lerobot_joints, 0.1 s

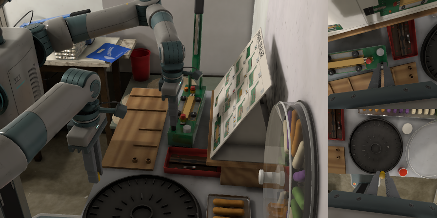R joints 114 64 -94 134 -70 95 -102, 414 -302 195, 0 0 -100, -12 -99 0, 20. L joints 100 28 -98 105 -83 84 -112, 579 96 99, 0 0 -100, -13 -99 0, 8. Torso joints 664. Base. Camera 689 -1047 870, -10 84 -53, 99 10 -3
{"right_j1.pos": 114.2, "right_j2.pos": 63.5, "right_j3.pos": -94.5, "right_j4.pos": 134.3, "right_j5.pos": -70.5, "right_j6.pos": 94.6, "right_j7.pos": -101.8, "right_grip.pos": 15, "left_j1.pos": 99.6, "left_j2.pos": 28.1, "left_j3.pos": -98.4, "left_j4.pos": 104.5, "left_j5.pos": -83.1, "left_j6.pos": 84.4, "left_j7.pos": -111.8, "left_grip.pos": 7, "t1.pos": 663.5, "forward.pos": 0.0, "left.pos": 0.0, "turn_left.pos": 0.0}

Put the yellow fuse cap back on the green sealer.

{"right_j1.pos": 114.2, "right_j2.pos": 63.5, "right_j3.pos": -94.5, "right_j4.pos": 134.2, "right_j5.pos": -70.5, "right_j6.pos": 94.6, "right_j7.pos": -101.8, "right_grip.pos": 7, "left_j1.pos": 99.6, "left_j2.pos": 28.0, "left_j3.pos": -98.4, "left_j4.pos": 104.4, "left_j5.pos": -83.0, "left_j6.pos": 84.4, "left_j7.pos": -111.9, "left_grip.pos": 17, "t1.pos": 663.5, "forward.pos": 0.0, "left.pos": 0.0, "turn_left.pos": 0.0}
